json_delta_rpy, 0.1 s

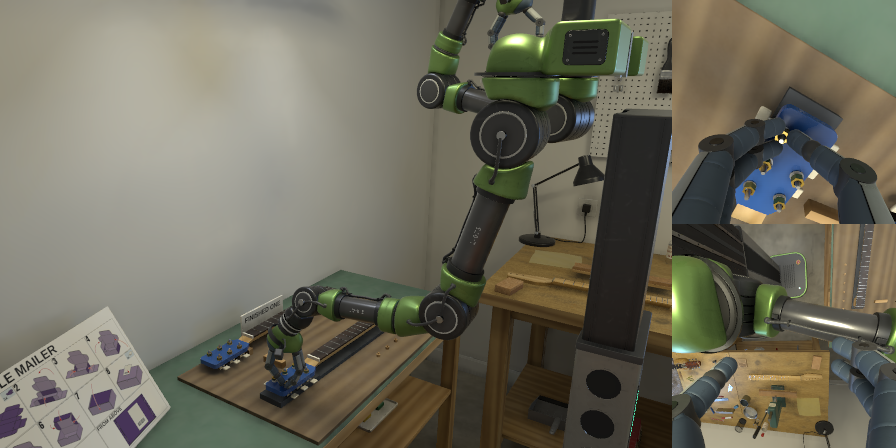R 222 -273 1747, -17 4 -98, 99 0 -17, 90, tips 0 -54 146, 12 53 147, -12 53 147. L 576 265 926, -1 0 -100, 93 37 -1, 2, tips 0 11 145, 12 -7 146, -12 -8 146. Base. Camera -177 1191 1672, 53 -81 -27, -84 -55 1

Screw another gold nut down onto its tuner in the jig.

{"left": {"position": {"x": 0.1, "y": -0.3, "z": 1.1}, "rotation": {"roll": 0.3, "pitch": 0.1, "yaw": 2.4}, "grip": 0.03, "thumb": {"thumb_x": 0.0, "thumb_y": 2.2, "thumb_z": 0.1}, "index": {"index_x": 0.0, "index_y": -1.5, "index_z": 0.0}, "middle": {"middle_x": 0.0, "middle_y": -1.5, "middle_z": 0.0}}}
